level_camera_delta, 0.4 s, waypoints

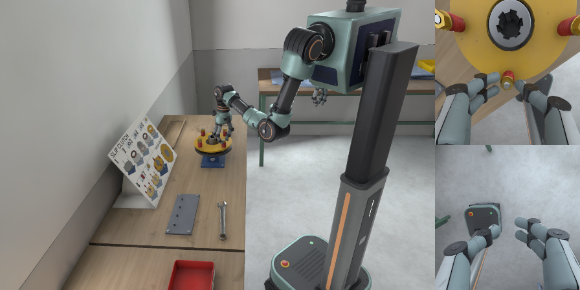R 538 659 1567, 0 100 0, 79 0 61, 22, tips 0 -20 145, 12 19 146, -12 19 147. L -2 701 1266, -4 100 -5, 78 6 63, 22, tips 0 20 145, 12 -19 146, -12 -20 146. Base. Camera 1699, -2 50 87, 100 4 0

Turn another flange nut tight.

R500500500500500500499t500500500i500499499m500500500 L498500501500409501499t500500500i500500500m500500500 B500500500
